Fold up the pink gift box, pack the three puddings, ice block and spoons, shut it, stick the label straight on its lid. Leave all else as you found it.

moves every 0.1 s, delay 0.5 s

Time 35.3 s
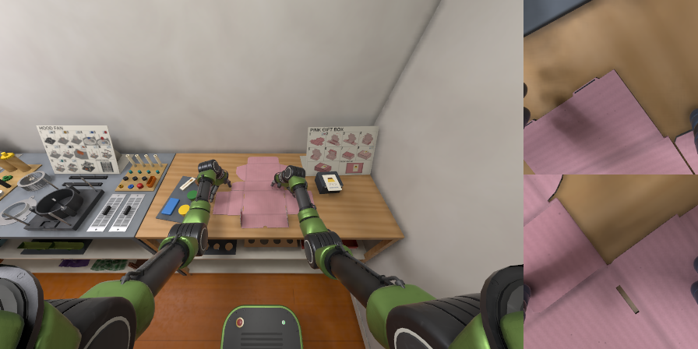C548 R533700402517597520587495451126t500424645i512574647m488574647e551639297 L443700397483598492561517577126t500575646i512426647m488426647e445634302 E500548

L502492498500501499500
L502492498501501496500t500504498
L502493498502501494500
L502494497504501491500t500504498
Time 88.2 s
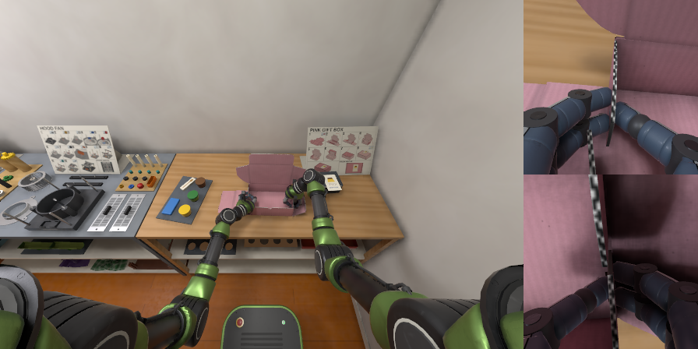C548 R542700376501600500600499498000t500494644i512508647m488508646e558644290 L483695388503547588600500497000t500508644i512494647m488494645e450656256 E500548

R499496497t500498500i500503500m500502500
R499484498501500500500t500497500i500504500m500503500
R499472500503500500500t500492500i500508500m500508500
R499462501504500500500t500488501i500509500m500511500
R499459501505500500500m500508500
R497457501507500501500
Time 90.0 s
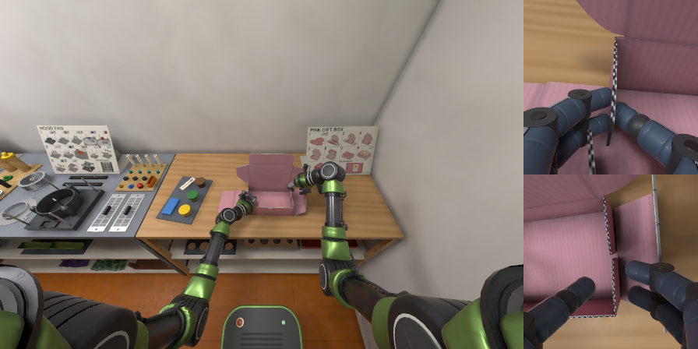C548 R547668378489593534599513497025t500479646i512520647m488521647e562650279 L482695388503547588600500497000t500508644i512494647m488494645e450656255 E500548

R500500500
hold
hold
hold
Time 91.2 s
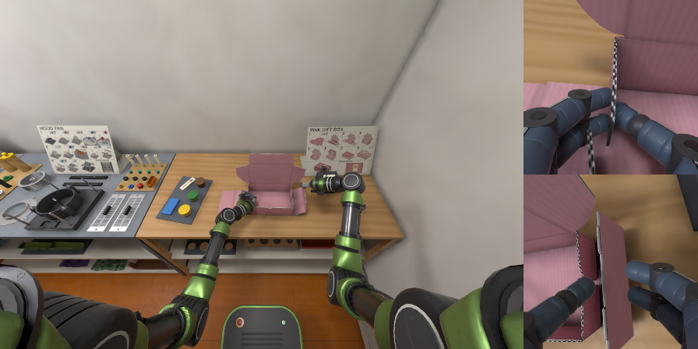C548 R560668381481584550597523497025t500479646i512520647m488521647e566651273 L482695388503547588600500497000t500508644i512494647m488494645e449656255 E500548

R530511499498499503500t500485500i500515500m500514500
R529516499498499504500t500489500
R522522499498499504500
R513527499499500503500
R505529499499500502500m500501500
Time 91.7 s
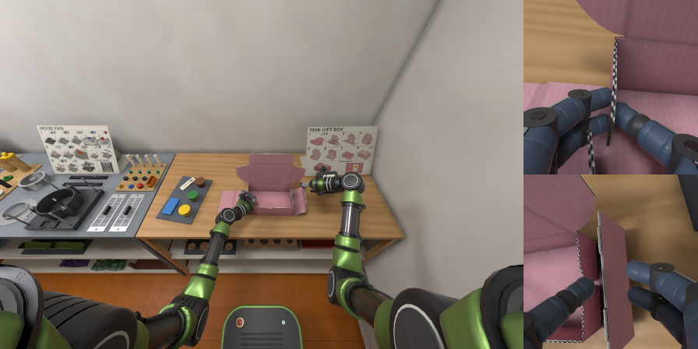C548 R560668381481585550597524498026t500478646i512521647m488521647e566651274 L482695388503547588600500497000t500508644i512494647m488494645e450656255 E500548

R500527500500500502500
R492519501501500501500
R483512503502501500500
R475506505506502498500
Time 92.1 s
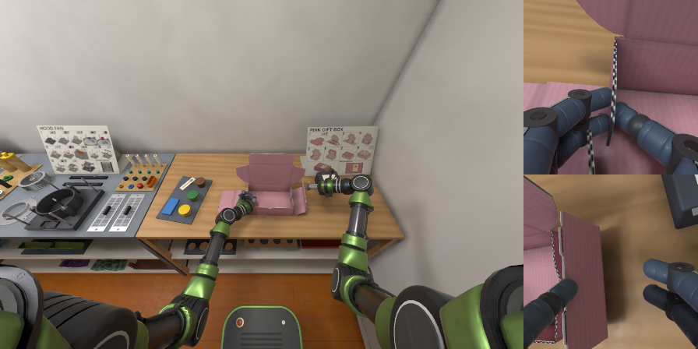C548 R569673381477585548596528498054t500464646i512535647m488534647e570650275 L482695388503547588600500497000t500508644i512494647m488494645e449656255 E500548

R470504508510503496500
R468502509513504493500
R468499510514504491500
R470495511514503490500
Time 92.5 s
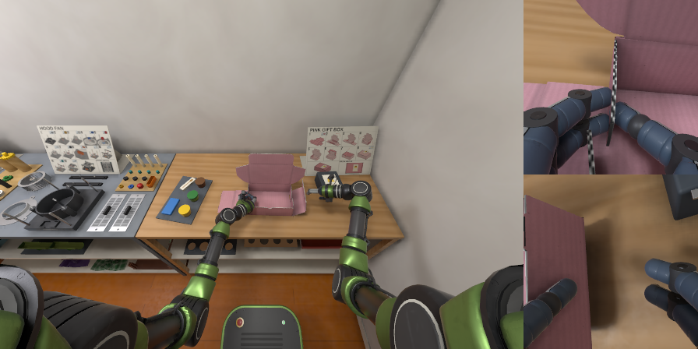C548 R570682381474584548595530498055t500464646i512536647m488535647e570651274 L482695388503547588600500497000t500508644i512494647m488494645e449656255 E500548

R471492511513503489500
R473491512512502488500
R474493511512502488500
R476496511511501488500
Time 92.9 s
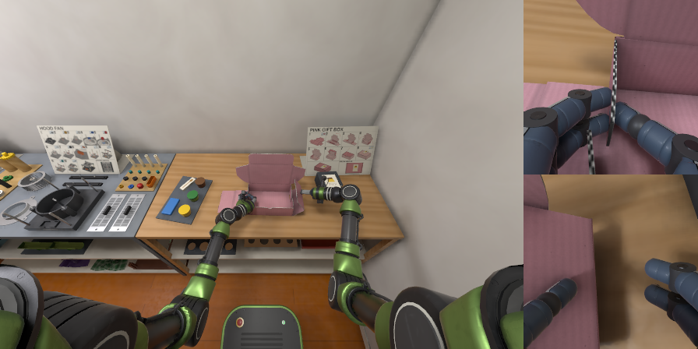C548 R561684383479580556596527498055t500464646i512536647m488535647e566653269 L482695388503547588600500497000t500508644i512494647m488494645e449656255 E500548

R478501510510500488500
R481504510508500489500t500499499
R484507510506500490500
R487509509505500491500
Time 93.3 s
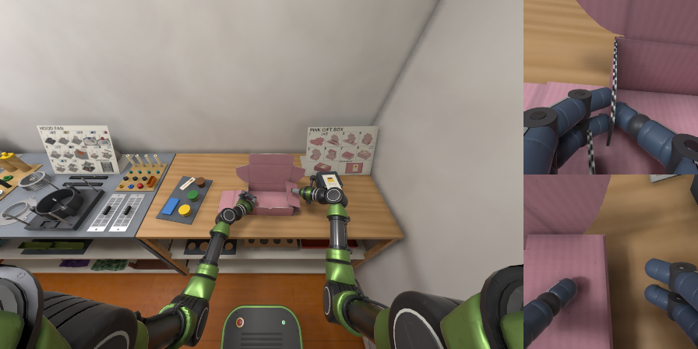C548 R552681387491573568599515497055t500464646i512536647m488535647e561655264 L482695388503547588600500497000t500508644i512494647m488494645e449656255 E500548

R490510508504500491500
R492511507503500491500
R494511506503500491500t500500501
R496512505502499492500
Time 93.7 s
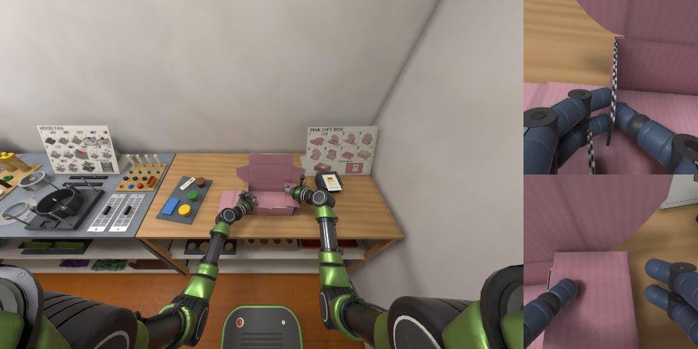C548 R545680391501565576600501498055t500464645i512536647m488535647e559655262 L482695388503547588600500497000t500508644i512494647m488494645e450656255 E500548

R497514504500499493500
R499517503498500494500
R500521503496501494500m500496500
R501526503495501494500t500498501
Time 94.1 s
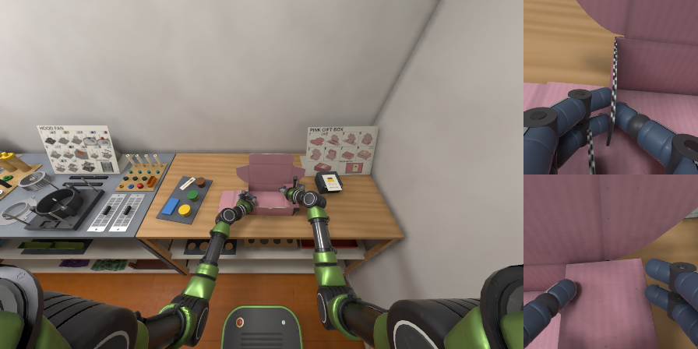C548 R541683393508560580600491497055t500463645i512536647m488536647e557655263 L482695388503547588600500497000t500508644i512494647m488494645e450656255 E500548

R503530502494501494500m500494500
R504534502493501494500t500496502m500493500
R505537502491502494500t500495502m500492500
R506538502t500494503m500490500 L501511499
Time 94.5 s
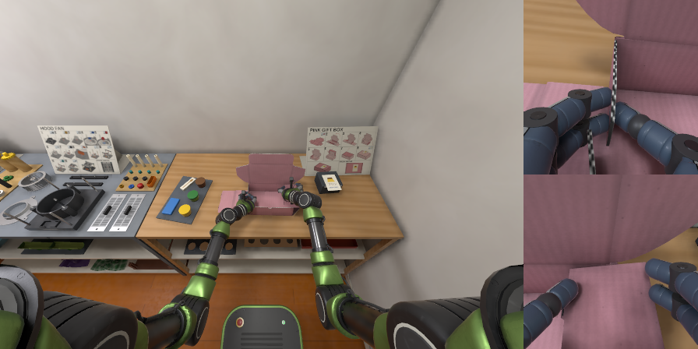C548 R540684395512557581599483498055t500465645i512536647m488539646e557655264 L482695389503547588600500497000t500508644i512494647m488494645e450656257 E500548

Rt500493503
R501504505499500500500t500491503m500488499 L501504505499500500500
Rt500490504m500487499
Rt500489504m500486499
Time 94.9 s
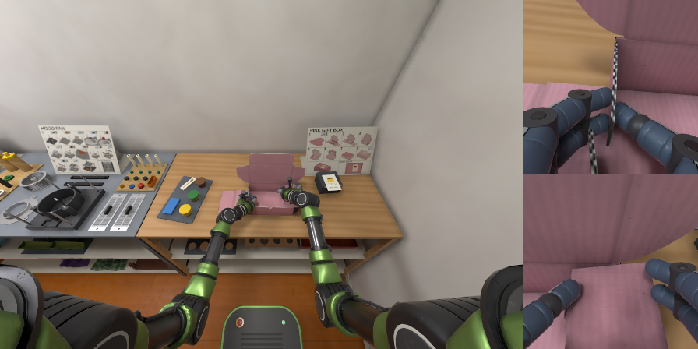C548 R540685397514557581598480498054t500467644i512536647m488540647e557655267 L483695390503546589600500497000t500508644i512494647m488494645e450656258 E500548

hold
Rt500490501m500489498
hold
hold
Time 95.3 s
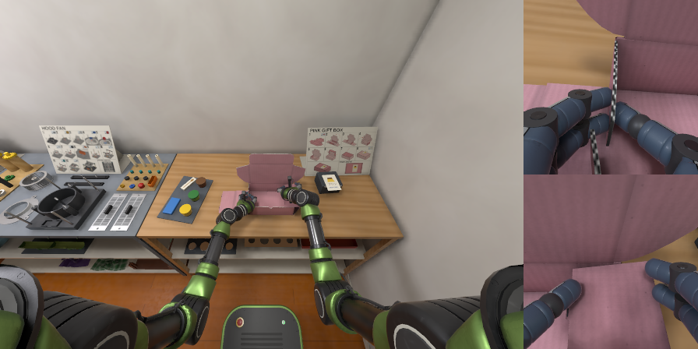C548 R540685397514558580598480498054t500467644i512536647m488541647e557654268 L483695390503547588600500497000t500508644i512494647m488494645e451656259 E500548

Rt500494499m500493499
Rt500499498m500497500
Rt500498498i500497499m500498500
R502504500499500502500t500509498i500490498m500491499
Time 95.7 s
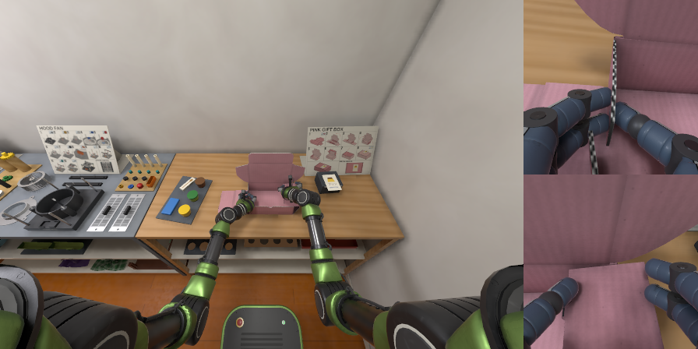C548 R540683396513558580598480498054t500464647i512536647m488535647e556654265 L482695389503547588600500497000t500508644i512494647m488494645e450656256 E500548

R507501500499499505500t500518498i500484497m500483498 L501506500
R512497500499499507500t500515498i500489498m500485498 L501508500
R515494500499499508500t500505500i500498500m500489499 L500509500
R516493500498499509500t500501500i500505501m500493499 L500510500
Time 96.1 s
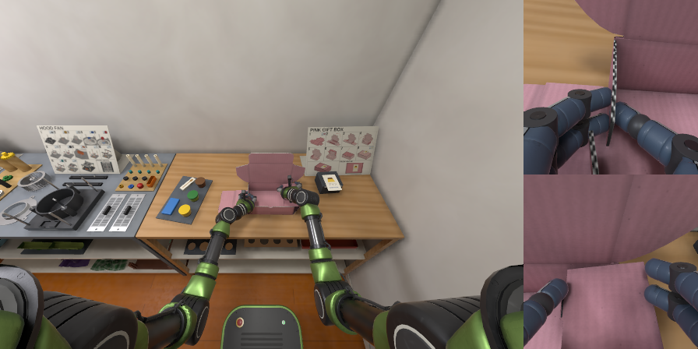C548 R540684396515558580598479497062t500456646i512536647m488535646e556654266 L483695389503547588600499497000t500508644i512494647m488494645e450656256 E500548

R515495500498499512500t500500501i500513502m500503500
R512500500497499515500t500496501i500514502m500510501
R509503500496500516500i500510501m500509501
R506503500497500511500t500498500
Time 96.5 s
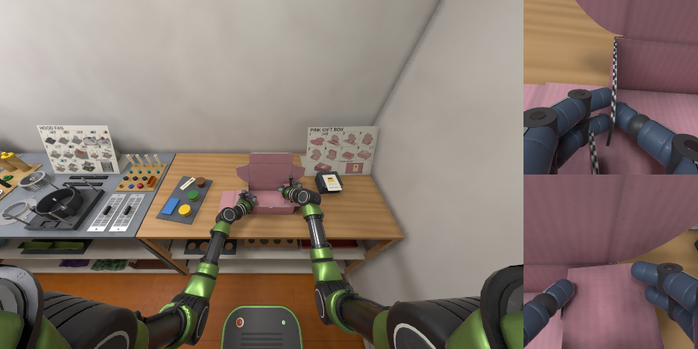C548 R541684396512559580598482498051t500461645i512523645m488535646e557654266 L483695389503547588600499497000t500508644i512494647m488494645e450656256 E500548

hold
hold
hold
L500500500500500500500
